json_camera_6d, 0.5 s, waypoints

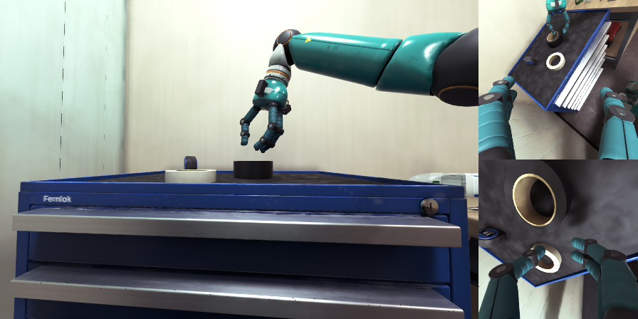R 34 -42 390, -35 93 6, 63 28 -72, 39, tips 0 -29 145, 12 28 147, -12 28 147. L -267 -220 133, 46 67 59, 44 41 -80, 126, tips 0 75 145, 12 -74 147, -12 -74 147. Camera 40, 0 -100 3
{"right": {"position": [0.034, -0.042, 0.390], "rotation": [0.691, 0.215, 0.690, 0.632, 0.284, -0.721], "gripper": 0.039, "thumb": [0.000, -0.029, 0.145], "index": [0.012, 0.028, 0.147], "middle": [-0.012, 0.028, 0.147]}, "left": {"position": [-0.267, -0.220, 0.133], "rotation": [0.774, -0.625, 0.105, 0.437, 0.405, -0.803], "gripper": 0.126, "thumb": [0.000, 0.075, 0.145], "index": [0.012, -0.074, 0.147], "middle": [-0.012, -0.074, 0.147]}}

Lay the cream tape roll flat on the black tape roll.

{"right": {"position": [-0.004, -0.052, 0.367], "rotation": [0.341, -0.143, 0.929, 0.912, 0.289, -0.291], "gripper": 0.039, "thumb": [0.000, -0.029, 0.145], "index": [0.012, 0.028, 0.146], "middle": [-0.012, 0.028, 0.147]}, "left": {"position": [-0.267, -0.220, 0.133], "rotation": [0.773, -0.625, 0.105, 0.437, 0.406, -0.803], "gripper": 0.126, "thumb": [0.000, 0.075, 0.145], "index": [0.012, -0.074, 0.147], "middle": [-0.012, -0.074, 0.147]}}
